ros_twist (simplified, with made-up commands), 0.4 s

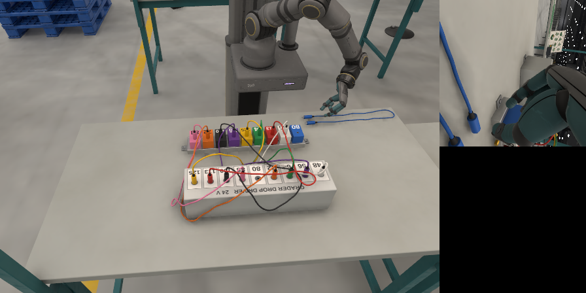R 331 217 60, 5 -71 -71, 100 4 3, 14, tips 12 21 104, 13 58 106, 6 36 63. Base. Camera 1147 -226 748, -69 4 -72, 7 100 -1

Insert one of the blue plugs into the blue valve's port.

twist: {linear: {x: 0.002, y: -0.058, z: -0.077}, angular: {x: -0.02, y: 0.02, z: 0.02}}
gripper: {position: 0.006}
thumb: {thumb_x: 0.002, thumb_y: 0.018, thumb_z: -0.004}
index: {index_x: 0.003, index_y: -0.018, index_z: -0.005}
middle: {middle_x: -0.001, middle_y: 0.000, middle_z: -0.004}
cmd_vel: {linear: {x: 0.000, y: 0.000}, angular: {z: 0.000}}
